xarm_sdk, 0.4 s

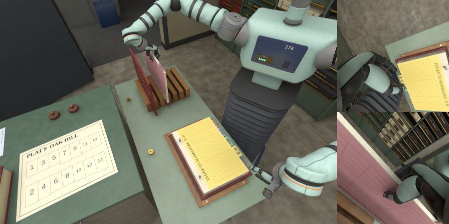R 240 -582 1122, 1 0 -100, -87 50 -1, 5, tips 13 28 104, 17 46 106, 2 46 105. L 545 125 1109, -20 -76 -62, 18 -65 74, 30, tips 12 -18 104, 17 -60 105, 3 -60 105. Base. Camera 860 62 1736, -45 -43 -78, -60 80 -9
right.set_servo_cartesian([239.6, -581.9, 1122.4, -179.6, 0.2, -119.9])
right.set_gripper_position(53)
right.move_thumb(12.7, 28.4, 104.2)
right.move_index(17.4, 45.6, 105.6)
right.move_middle(2.1, 46.4, 104.8)
left.set_servo_cartesian([544.8, 124.6, 1109.4, 130.0, 15.5, -2.2])
left.set_gripper_position(312)
left.move_thumb(12.5, -18.3, 104.2)
left.move_index(17.5, -60.5, 105.0)
left.move_middle(3.5, -60.4, 105.0)
base.move(0.0, 0.0, 0.0)

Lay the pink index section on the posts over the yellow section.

right.set_servo_cartesian([273.2, -525.3, 1149.4, -179.9, 0.2, -119.9])
right.set_gripper_position(0)
right.move_thumb(16.9, 59.8, 88.3)
right.move_index(16.2, 24.2, 94.3)
right.move_middle(3.7, 37.1, 99.8)
left.set_servo_cartesian([545.3, 124.9, 1109.0, 130.0, 15.5, -2.2])
left.move_thumb(12.5, -17.9, 104.1)
left.move_index(17.4, -60.1, 105.1)
left.move_middle(3.5, -60.6, 105.1)
